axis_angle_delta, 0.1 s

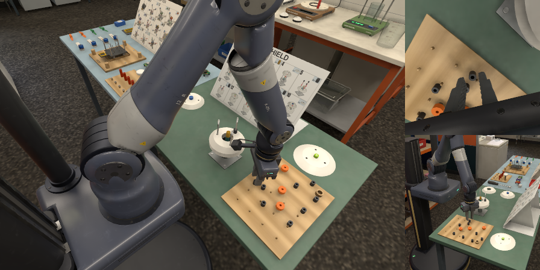R 401 -148 43, -1 0 -100, 57 82 -1, 24. Base. Camera 11 -330 644, 45 52 -72, 77 -64 2

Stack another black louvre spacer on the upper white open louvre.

position: 0.0 0.0 -1.2; rotation: -0.39 -0.92 0.02 0.1
base: 0.0 0.0 0.0
